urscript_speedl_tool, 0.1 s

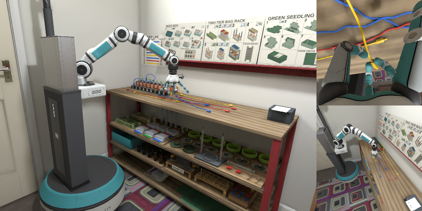R 118 327 1530, 2 100 3, -33 4 -94, 22, tips 0 -18 133, 113 -37 129, 13 16 134, -12 15 133, -106 -34 135. Base. Camera 1173, 1 27 96, 100 -2 0

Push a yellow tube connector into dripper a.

speedl(in_tool([-0.014, 0.012, -0.119, 0.07, 0.07, -0.03]), a=5)
rq_move(243)
set_thumb([0.000, 0.000, 0.000])
set_index([0.000, 0.000, 0.000])
set_middle([0.000, 0.000, 0.000])
set_ring([0.000, 0.000, 0.000])
set_little([0.000, 0.000, 0.000])
set_base([0.000, 0.000, 0.00])
